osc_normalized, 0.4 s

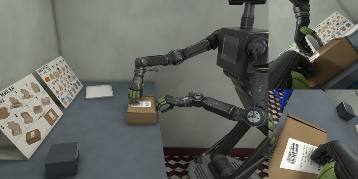R 620 -18 92, -5 -11 -99, 46 88 -12, 49, tips 15 14 124, 21 78 125, 4 78 125, -12 80 122, -27 82 109. L 497 35 44, 62 -20 -76, -73 20 -65, 22, tips 15 -28 124, 21 -65 125, 3 -66 125, -12 -66 122, -27 -68 109. Base. Camera 757 1133 605, -9 -93 -36, -99 10 -2

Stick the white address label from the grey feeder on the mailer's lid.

[-0.219, 0.029, -0.006, 0.000, 0.000, 0.000, -0.06, 0.000, 0.000, 0.000, 0.000, 0.000, 0.000, -0.004, -0.001, 0.006, 0.000, 0.000, 0.000, 0.000, 0.000, 0.000, 0.001, -0.002, -0.001, 0.000, 0.000, 0.000, 0.54, 0.000, 0.000, 0.000, 0.000, 0.000, 0.000, 0.000, 0.000, 0.000, 0.000, 0.000, 0.000, 0.000, 0.000, 0.000, 0.000, 0.000, 0.000]
